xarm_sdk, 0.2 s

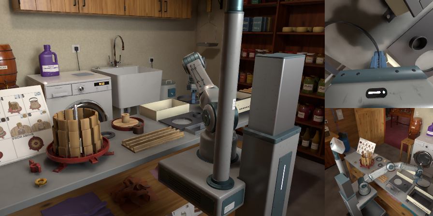R 606 -414 830, 0 1 -100, -78 63 1, 2. Base. Camera -539 772 1265, 74 -61 -28, -63 -78 1
arm.set_servo_cartesian([605.8, -414.2, 830.5, 179.7, 0.1, -129.1])
arm.set_gripper_position(19)
base.move(0.0, 0.0, 0.0)

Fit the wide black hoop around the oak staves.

arm.set_servo_cartesian([595.4, -380.7, 874.3, 180.1, -0.1, -126.1])
arm.set_gripper_position(3)
